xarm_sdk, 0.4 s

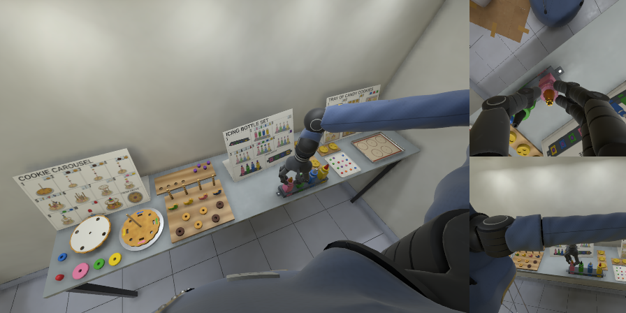R 530 -412 115, 0 0 -100, 56 83 0, 23, tips 0 -23 176, 15 19 177, -15 25 178. Base. Head -15 50. Camera 137 -20 884, 61 -17 -77, -26 -97 0
arm.set_servo_cartesian([530.0, -412.2, 115.5, 179.8, -0.1, 146.0])
arm.set_gripper_position(128)
arm.move_thumb(0.0, -23.2, 175.7)
arm.move_index(15.2, 19.3, 177.0)
arm.move_middle(-15.2, 25.1, 178.5)
base.move(0.0, 0.0, 0.0)
head.move(-14.9, 50.1)

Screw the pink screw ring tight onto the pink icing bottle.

arm.set_servo_cartesian([533.3, -413.0, 115.3, 179.8, -0.1, 139.1])
arm.set_gripper_position(44)
arm.move_thumb(0.0, -15.4, 172.8)
arm.move_index(15.2, 16.4, 175.8)
arm.move_middle(-15.2, 15.2, 175.5)
base.move(0.1, 0.0, 0.0)
head.move(-14.7, 50.1)
